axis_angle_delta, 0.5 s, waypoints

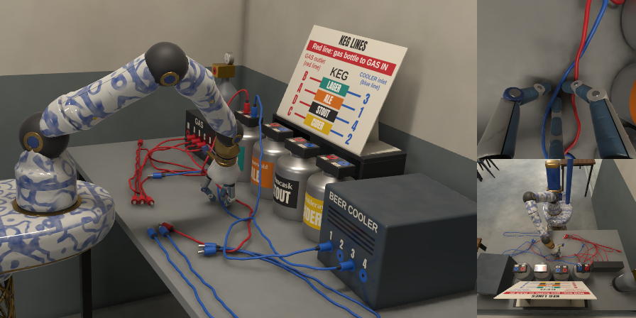R 553 52 780, 13 39 -91, 95 -32 0, 22, tips 0 -19 147, 17 9 147, -16 9 146. Base. Camera -202 -1406 1478, 46 83 -33, 88 -46 6

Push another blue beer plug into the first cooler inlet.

position: 0.0 0.0 -0.5; gripper: 1.7; thumb: 0.0 0.5 0.0; index: -0.5 -0.2 0.0; middle: 0.3 -0.2 0.2
base: 0.0 0.0 0.0
